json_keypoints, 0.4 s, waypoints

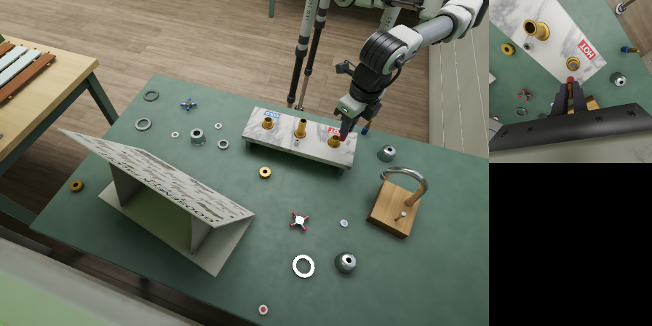R 756 149 169, 1 0 -100, -90 43 -1, 11. Base. Camera 1284 115 719, -48 -24 -84, -44 90 0
{"arm": {"points": [755.1, 148.4, 289.1, 770.3, 142.4, 169.2, 742.6, 155.5, 169.0]}, "base": [0.0, 0.0, 0.000]}

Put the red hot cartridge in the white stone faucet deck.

{"arm": {"points": [736.2, 136.7, 278.5, 746.0, 132.8, 158.5, 727.0, 139.0, 158.4]}}
